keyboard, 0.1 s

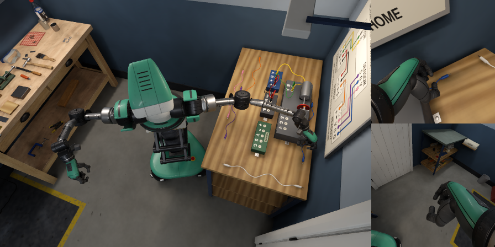R -652 1116 353, 35 94 3, 1 3 -100, 10, tips 18 29 107, 17 65 108, 6 44 74, -10 40 66, -22 39 59. L 555 1272 520, -16 94 -30, -91 -3 40, 9, tips 18 -29 106, 18 -64 108, 7 -43 74, -10 -40 66, -21 -39 59. Base. Camera 1347, -10 86 50, 99 11 0

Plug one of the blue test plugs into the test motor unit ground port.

R> x1 L> d3 f5 w1 q1
